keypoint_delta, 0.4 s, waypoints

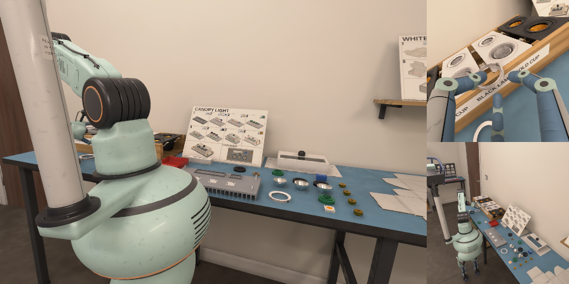R -543 224 1076, 61 33 72, 30 74 -60, 40, tips 0 -28 146, 24 14 147, -24 14 146. Base. Camera 1150, 1 22 98, 100 -3 0

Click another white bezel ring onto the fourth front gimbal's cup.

R511527481457462524494460535t500500500i501501500m500500500 B500500500
